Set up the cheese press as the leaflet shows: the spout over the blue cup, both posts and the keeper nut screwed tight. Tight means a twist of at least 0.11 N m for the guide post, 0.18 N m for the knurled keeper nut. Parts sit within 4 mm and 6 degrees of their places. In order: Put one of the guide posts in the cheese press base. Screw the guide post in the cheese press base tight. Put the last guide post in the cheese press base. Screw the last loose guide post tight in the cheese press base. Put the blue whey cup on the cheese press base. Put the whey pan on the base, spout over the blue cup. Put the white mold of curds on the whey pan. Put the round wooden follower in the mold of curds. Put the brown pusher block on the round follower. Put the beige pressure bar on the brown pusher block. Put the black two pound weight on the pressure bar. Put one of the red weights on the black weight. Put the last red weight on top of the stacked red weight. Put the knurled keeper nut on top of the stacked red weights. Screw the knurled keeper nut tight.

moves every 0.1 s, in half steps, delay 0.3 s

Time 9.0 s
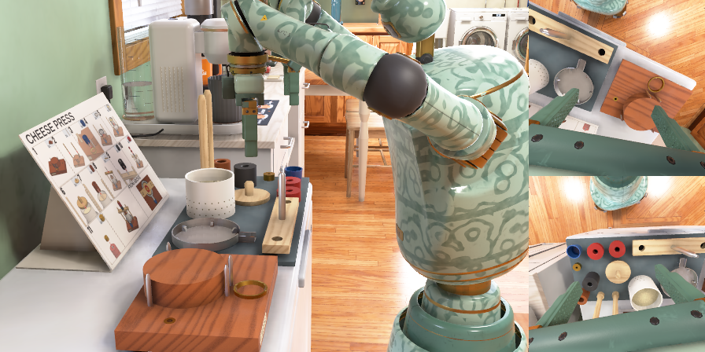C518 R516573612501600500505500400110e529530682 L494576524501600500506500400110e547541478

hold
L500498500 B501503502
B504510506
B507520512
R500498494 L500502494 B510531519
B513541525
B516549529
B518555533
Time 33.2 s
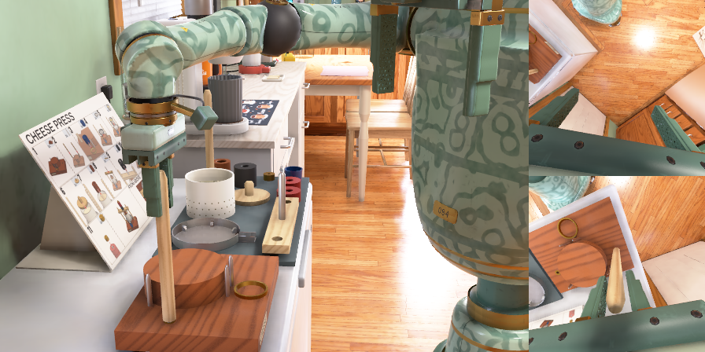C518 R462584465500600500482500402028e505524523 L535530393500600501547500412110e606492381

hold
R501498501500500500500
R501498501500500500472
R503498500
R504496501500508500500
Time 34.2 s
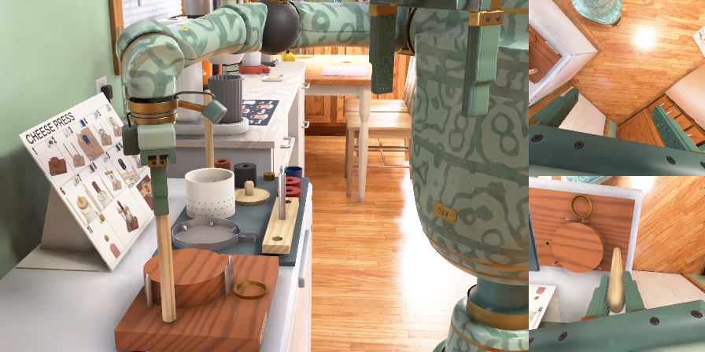C518 R462584465500600501510501401019e505523523 L535530393501600501547500412110e606492381

R506496500500612500500
R504496499500612500500
R504496499500612500500
R504496499500612500500
R504496499500612500500
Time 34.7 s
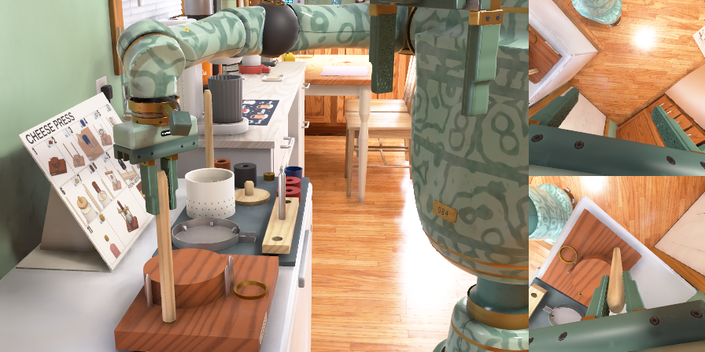C518 R462584465500600501422500438019e504524524 L535530393500600501547500412110e606492381

R503496497500610500500
R503496497500610500500
R503496497499612499500
R501496499500612497500
R501496499500612497500e503512497
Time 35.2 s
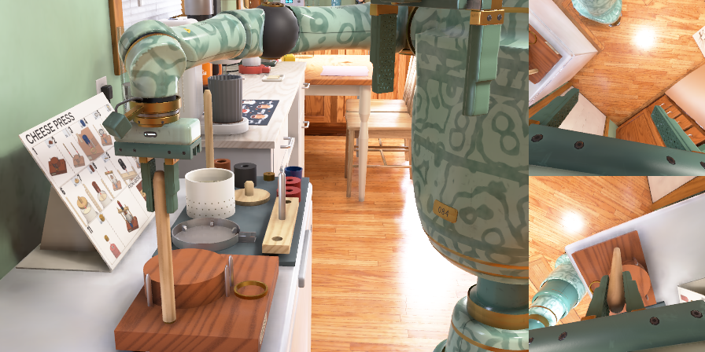C518 R463584465499600501406499534019e504525525 L535530393500600501547500412110e606492381

R501496499500610500500
R501496499500612500500
R500496500499612499500
R500496500500610500500
R500496500500612500500
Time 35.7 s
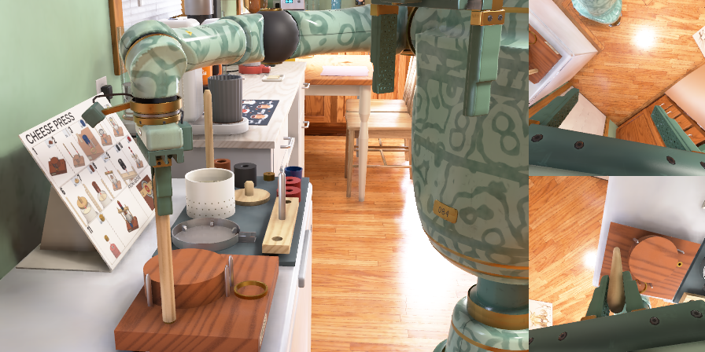C518 R463584465500600501478499598019e504528524 L535530393500600501547500412110e606492381

R501496501500612500500
R501496501500610500500
R501496501501610499500
R503496503501612499500
R503496503501612499500
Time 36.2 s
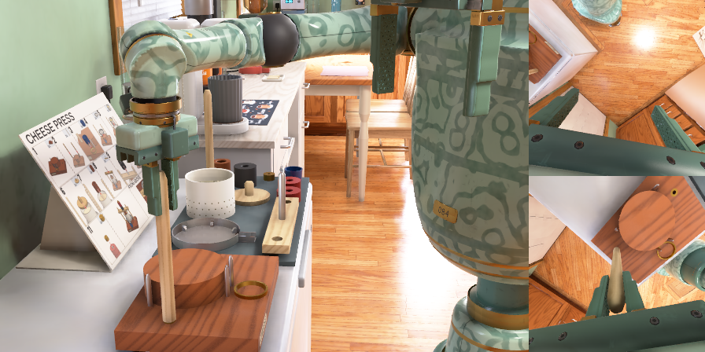C518 R463584465499600500572500570019e504529524 L535530392500600501547500412110e606492381

R503496503501610499500
R504496504501610499500
R506496503500610497500e501512499
R506496503500612497500
R506496503500604497500
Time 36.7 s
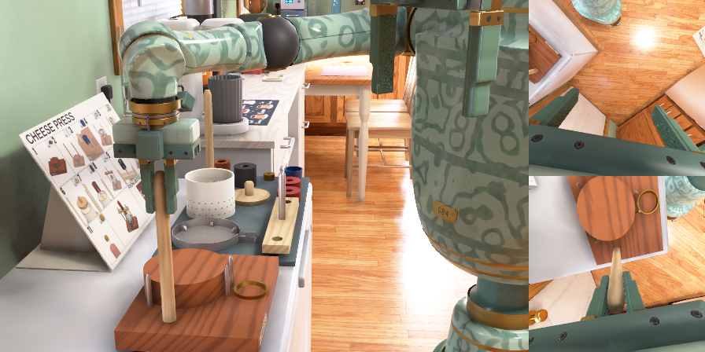C518 R462584465499600501597501476019e505531524 L535530392500600501547500412110e606492381

R506496503499566499500
hold
R506496503499504499500
hold
hold
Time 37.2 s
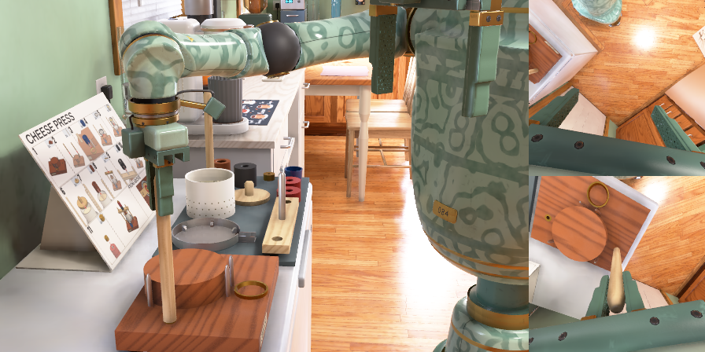C518 R462584465499600501551501414019e505533523 L535530392501600501547500412110e606492381

R504498501499500499515
R503498500499492499509
R501498501500456500500
R500500500500416500500
R499500499500396500500
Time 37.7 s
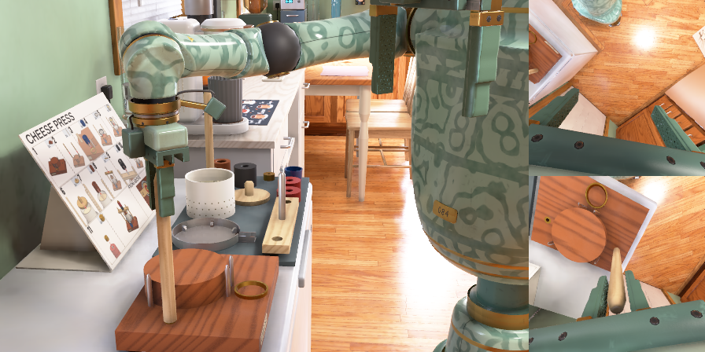C518 R463584465500600500550501414034e505533523 L535530393500600501547500412110e606492381

R500498500500394500500
R501498501500394500500
R501498501499394499500
R501498501499394499500
R501498501499392501500
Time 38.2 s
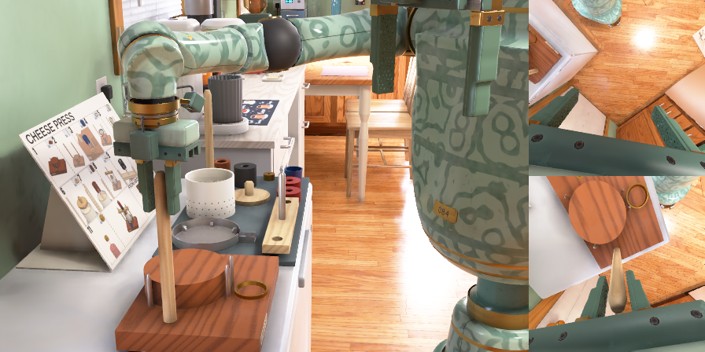C518 R463584465500600501597500475028e505531523 L535530393500600501547500412110e606492381

R501498501499392501500
R501498501499394501500
R500498500500394500500
R500500500500394500500
R501500499500394500500
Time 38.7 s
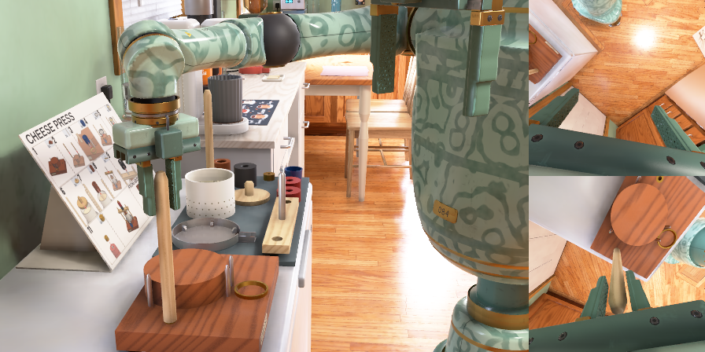C518 R463584465500600500575500566028e505529524 L535530393500600501547500412110e606492381

R501498501499394501500
R501496501499394501500
R500498503500394500500
R500500500500394500500
R501500499499394499500
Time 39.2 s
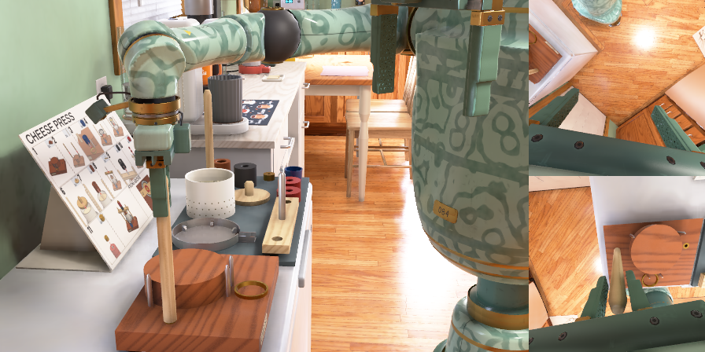C518 R463584465500600501488499599028e505527523 L535530393500600501547500412110e606492381

R501498501499394499500
R501498501499392501500
R500498503499392501500
R501498501500394500500
R500498500500394500500
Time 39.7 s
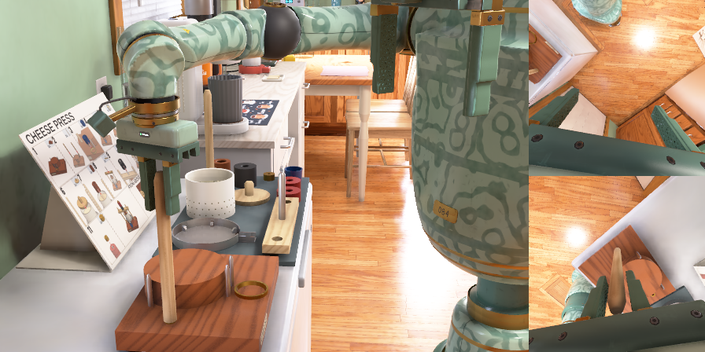C518 R463584465500600501411500546028e505525523 L535530393500600501547500412110e606492381

R500498500500400500500
R501498501500438500500
R501498501500476500500
hold
hold
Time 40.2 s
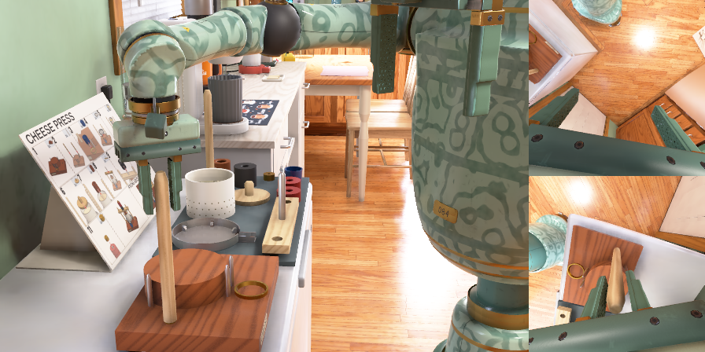C518 R463583465500600501410500456028e505524523 L535530393500600501547500412110e606492381

hold
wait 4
R503500500500500500472
R504500499500508500500
R503500497500544500500
R501500499499582499500
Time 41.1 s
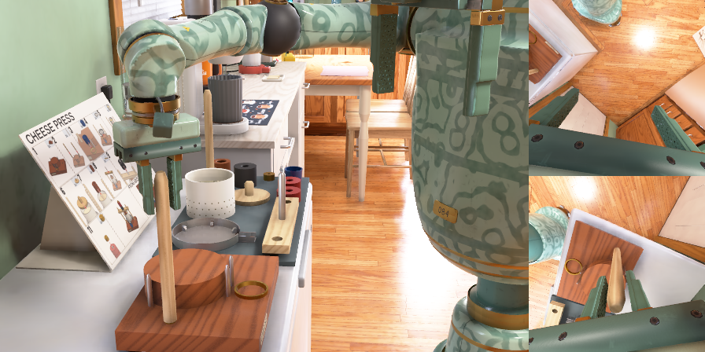C518 R463583465500600501412500453028e505524523 L535530393500600501547500412110e606492381

R501500499500602500500
R501500499500606500500e499512501
R503500500500606500500
R501500499500606500500
R501500499499606499500
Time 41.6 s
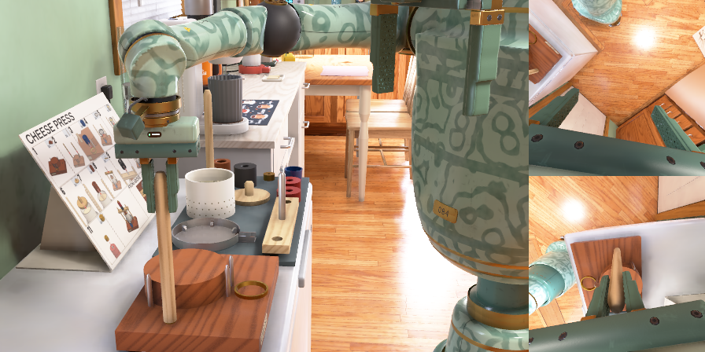C518 R463583465500600501401500510019e505524523 L535530393500600501547500412110e606492381

R501500499500606500500
R501500499500608500500
R501500499499608499500
R501500499499606499500
R501500499499606499500
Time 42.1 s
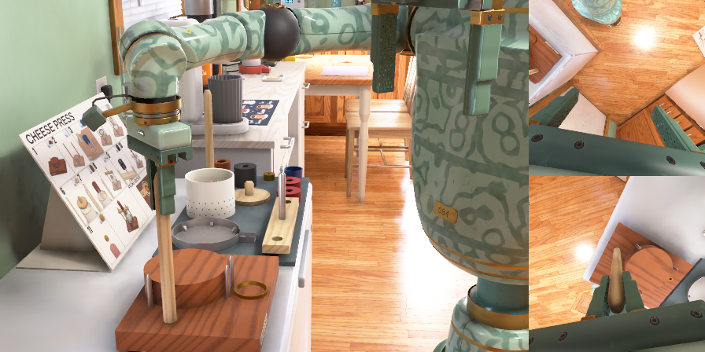C518 R463584465499600501452499588019e505526524 L535530393500600501547500412110e606492381

R501500499499606499500
R501500499499606499500
R501500499499606499500
R501500499499606499500
R501500499499606499500
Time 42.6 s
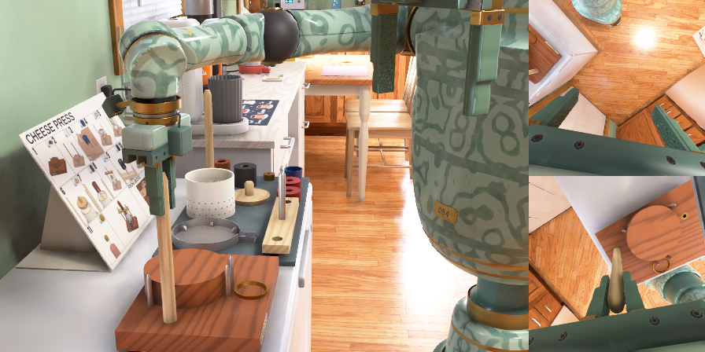C518 R463584465499600501546500589019e504527524 L535530393500600501547500412110e606492381

R501500499499606499500e501516499
R501500499500606497500
R501500499499606499500
R504500499500608500500
R501500499500608497500
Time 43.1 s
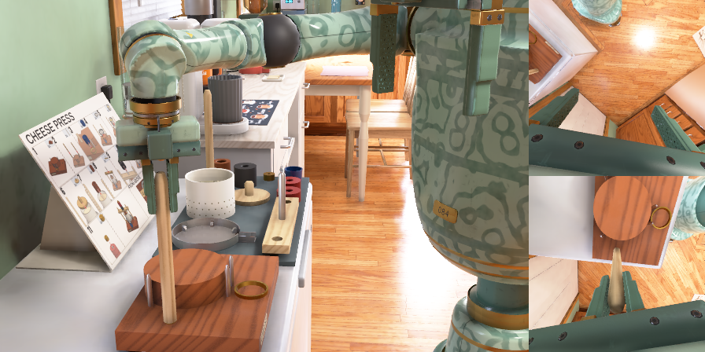C518 R463584465499600501599501512019e505529524 L535530393500600501547500412110e606492381

R501500499500606497500
R504500499500598500500
R504500499499562499500
R503500497499524499500
hold
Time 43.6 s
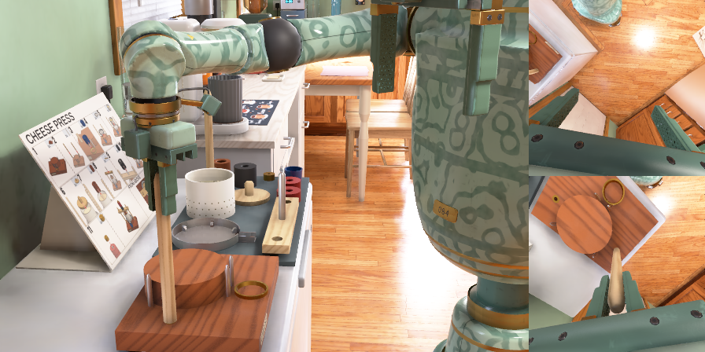C518 R463584465499600501566501425019e505531523 L536530393500600501547500412110e606492381

hold
R503500500499498499514
R503498500499492499509
R503498500499456499500
R500498503500416500500
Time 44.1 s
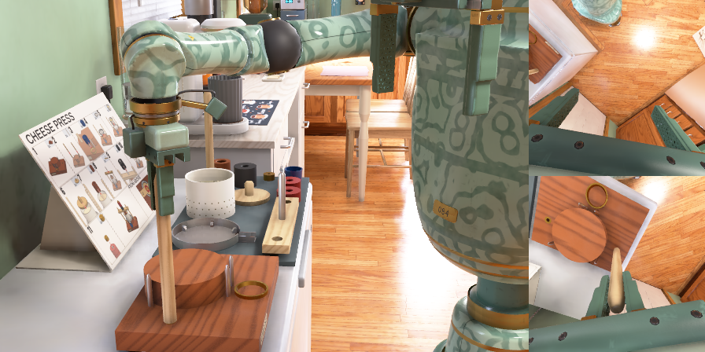C518 R463584465499600501550501413019e505532523 L535530393500600501547500412110e606492381

R500500503500396500500
R500498500500394500500
R501498499500394500500
R501498501499394501500
R501500501497394500500
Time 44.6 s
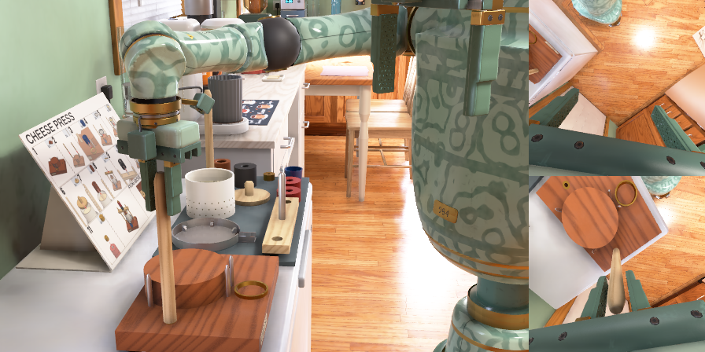C518 R463584465500600501590500457028e505531524 L535530393500600501547500412110e606492381

R501498501500394500500
R500498500500394500500
R500498500500394500500
R500500500499394501500
R501500501499394501500
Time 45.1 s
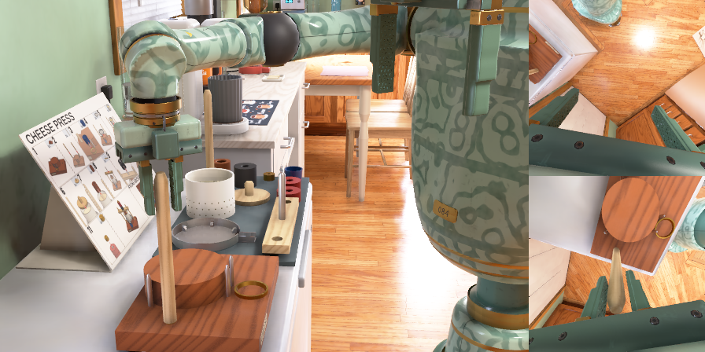C518 R463584465500600501587500550028e504529524 L535530393500600501547500412110e606492381

R501498501500394500500
R500498500500394500500
R501498499500394500500
R501500501499394501500
R501500501499394501500e496502504
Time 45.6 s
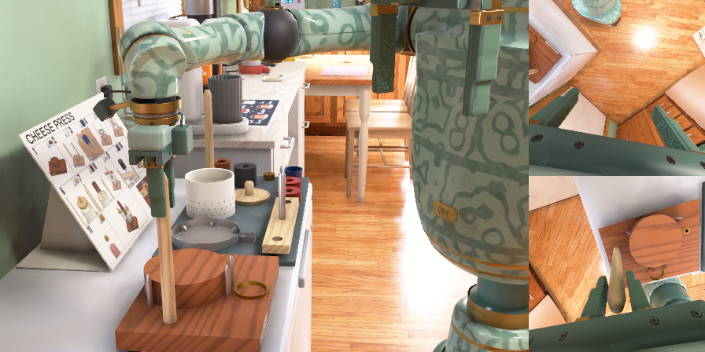C518 R463584465500600501508499600028e504527524 L535530393500600501547500412110e606492381

R500498500499394499500
R500498500500394500500
R500498500499394501500
R501498501500394500500
R501500501500394500500
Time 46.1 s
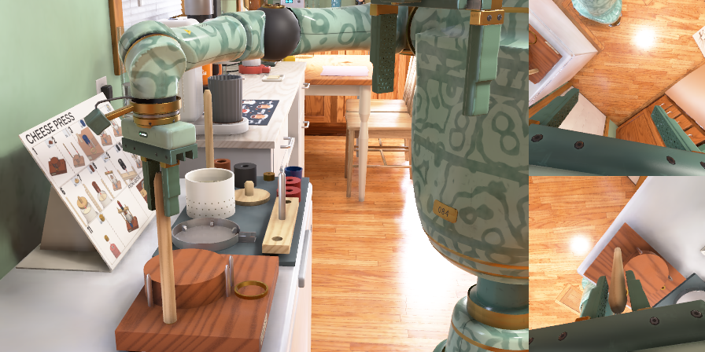C518 R463584465500600501422500563028e505526524 L535530393500600501547500412110e606492381

R500500500500394500500
R500500500499402499500
R501498501500436500500
hold
hold
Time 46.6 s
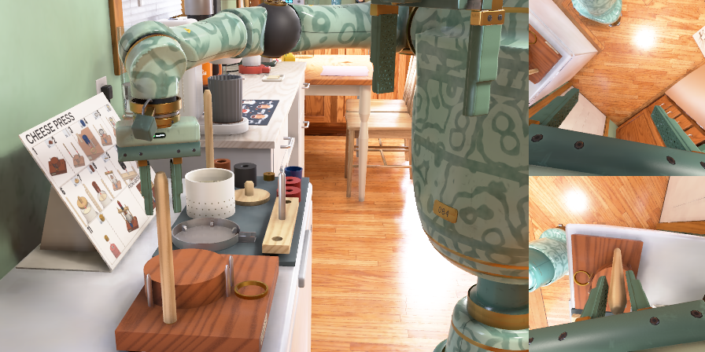C518 R463584465500600501404500471028e505525523 L535530393500600501547500412110e606492381

hold
R500500500500500500472
hold
hold
R500500500
R500500500499508499500
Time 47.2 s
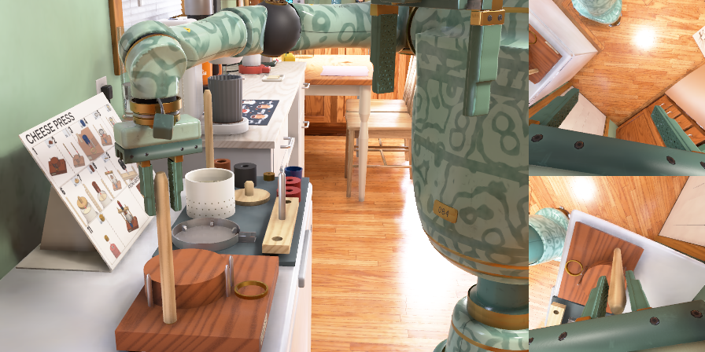C518 R463584465500600501411500454019e505524523 L535530393500600501547500412110e606492381

R500500500500544500500
R500500500500582500500
R500500500500602500500
R500500500500606500500
R501500501500606500500
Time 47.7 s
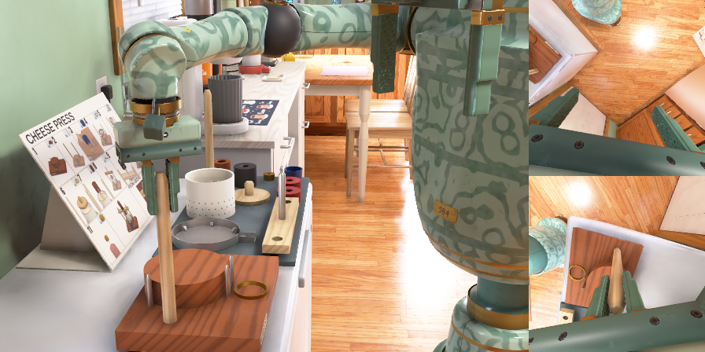C518 R463584465500600501404500473019e505524523 L536530393500600501547500412110e606492381

R501500501500606500500
R503500500500606500500e497512500
R503500500500606500500
R503500500499606499500
R503500500499606499500
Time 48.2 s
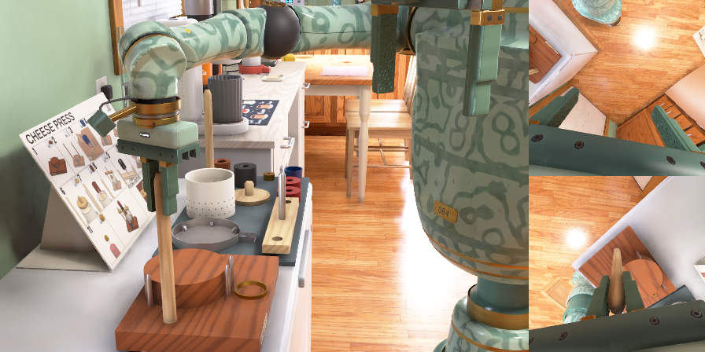C518 R463584465499600501423499564019e505525524 L535530393500600501547500412110e606492381

R501500499499606499500
R501500499499606499500
R503498497499606499500
R503498497499606499500
R503498497499606499500
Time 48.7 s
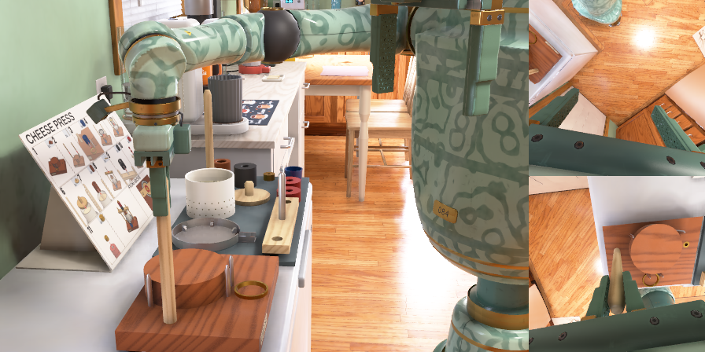C518 R463584465499600501509499600019e504527524 L535530393500600501547500412110e606492381

R503500497499606499500
R503498497499606499500
R503498497499606499500
R503498497499606499500
R503500497499604499500
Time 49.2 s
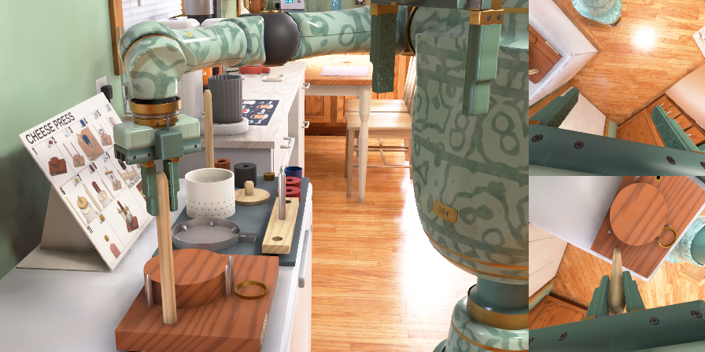C518 R463584465499600501587500548019e505528524 L535530393500600501547500412110e606492381

R501500496499604499500
R500498497499606499500
R500500497499606499500e502514493
R500500497499600499500
R500500497499564499500
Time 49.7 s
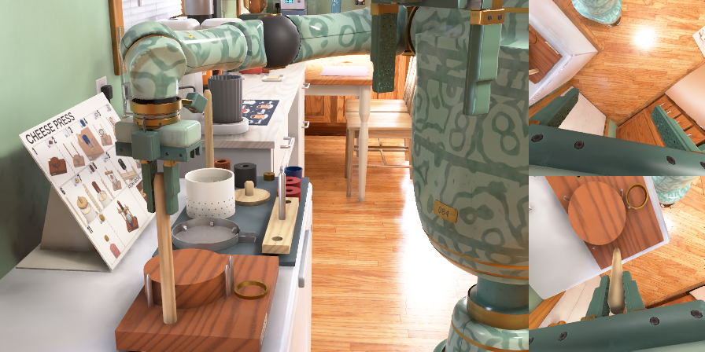C518 R463584465499600501590501456019e505530524 L536530393500600501547500412110e606492381

hold
hold
hold
R501498499499498499515
R500498500499492499509
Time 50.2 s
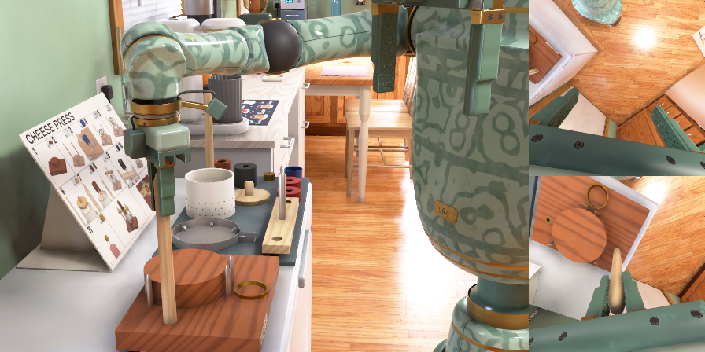C518 R463584465499600501551501414019e505532523 L536530393500600501547500412110e606492381

R500500500499454499500
R501500501500414500500
R501498501499394501500
R501498501499392501500
R499498501500390500500
R500498500500390500500
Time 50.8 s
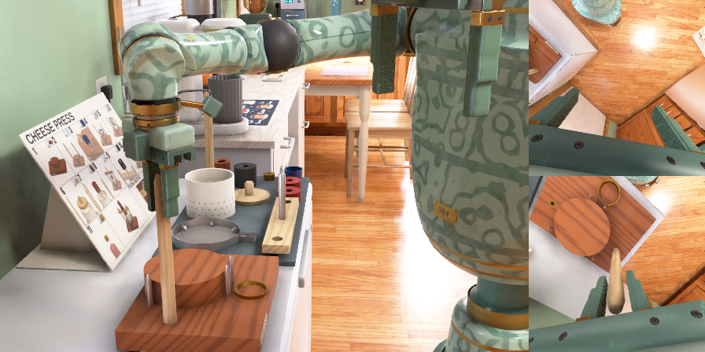C518 R463584465500600501575500434028e505531523 L535530393500600501547500412110e606492381

R503498500500390500500
R501498501499392501500
R500498500499392501500
R500500500500390500500
R500500500500390500500
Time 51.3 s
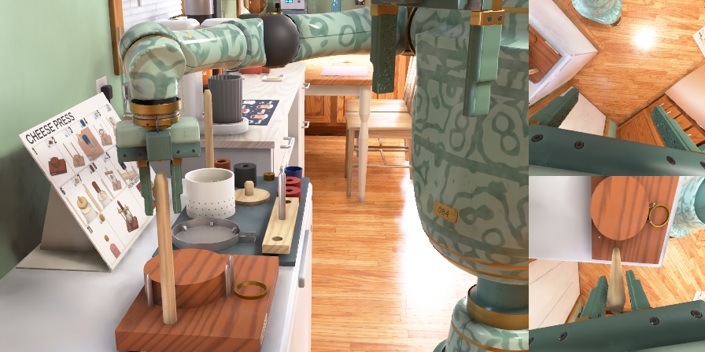C518 R463584465500600501596500528028e504529524 L535530393500600501547500412110e606492381

R500498500500390500500
R501498501499390501500
R501498501499390501500
R501500501500392500500
R500498500500392500500
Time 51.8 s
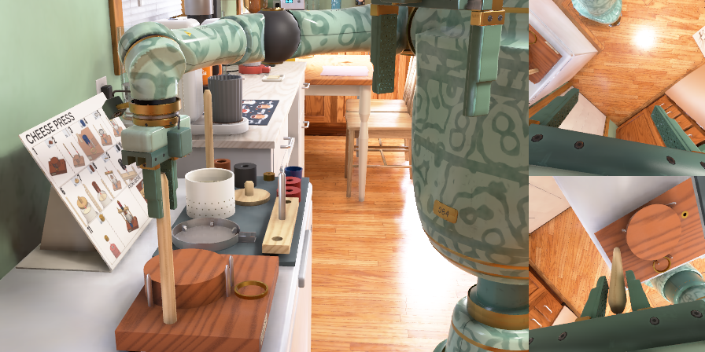C518 R463584465500600501529499596028e505527523 L535530393500600501547500412110e606492381

R500498500500390500500
R500498500500390500500
R501498499499390499500
R501500501497390500500
R501500501499390501500
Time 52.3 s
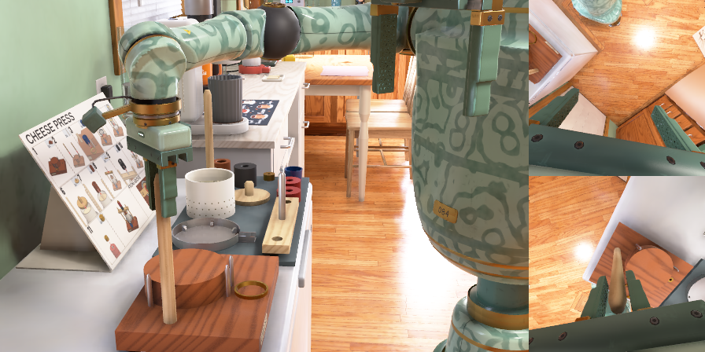C518 R463584465500600501435499576028e505525523 L535530393500600501547500412110e606492381

R499500501500392500500e503504500
R500498500500390500500
R501500499500398500500
R500498500500436500500
R501498501500476500500
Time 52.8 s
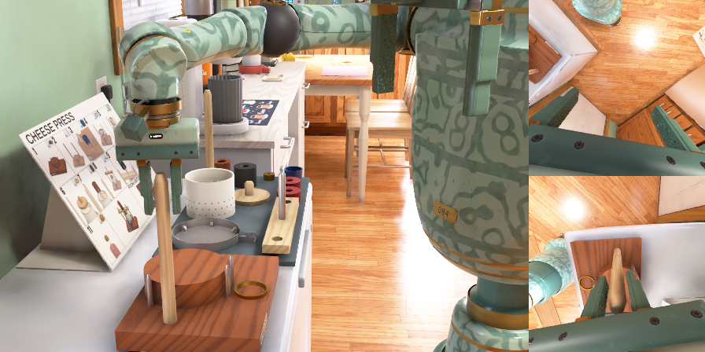C518 R463584465500600501401500486028e505525523 L535530393500600501547500412110e606492381

hold
hold
R501498501500500500472
hold
hold
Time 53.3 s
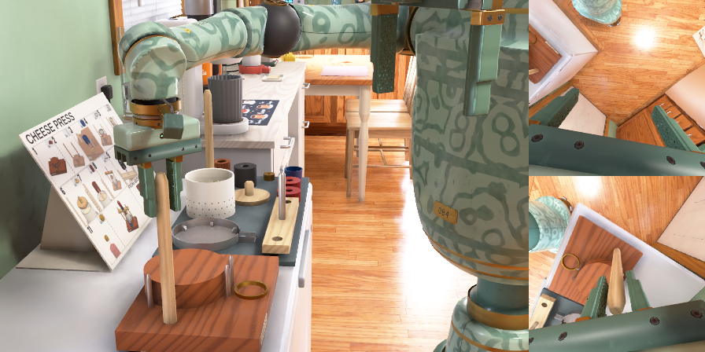C518 R463584465500600501419500441028e505524523 L535530393500600501547500412110e606492381

hold
R501498501500508500500
R501498501500546500500
R500498500500588500500
R501498501500610500500
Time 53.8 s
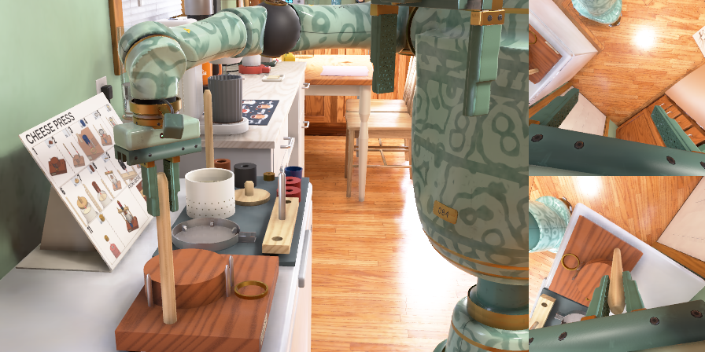C518 R463584465500600501419500441019e505524523 L535530393500600501547500412110e606492381

R503498500500614500500
R501498501500614500500
R503498500501614499500
R503498500500616497500
R504498501501614499500
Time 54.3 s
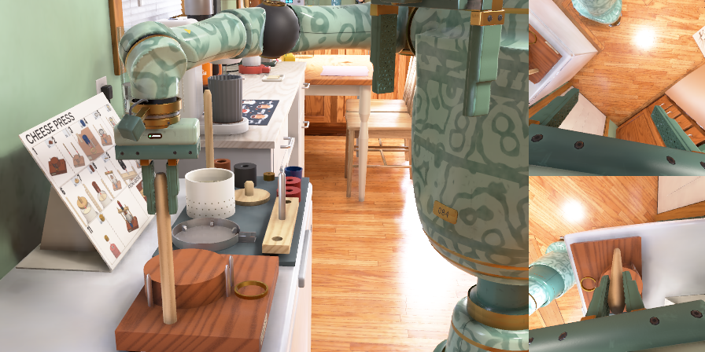C518 R463584465499600500401499511019e504525524 L535530393500600501547500412110e606492381

R504498501501614499500
R503498500499614499500
R503498500499614499500
R503498500499614499500e499512499
R503498500500616497500
